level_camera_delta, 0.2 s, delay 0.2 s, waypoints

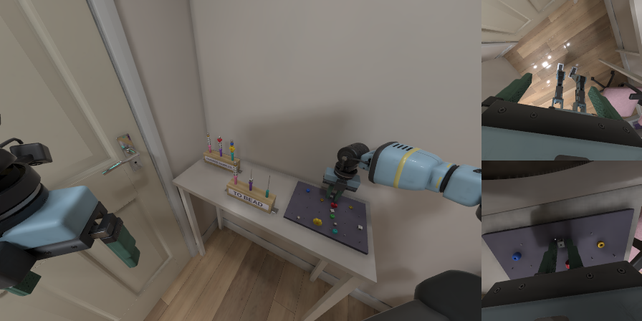R 375 511 442, 0 100 0, 89 0 -45, 20. L -211 241 85, 0 100 0, 97 0 26, 110. Base. Camera 1338, 0 60 80, 100 0 0

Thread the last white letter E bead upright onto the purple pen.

R500500500500500500487 B500500500
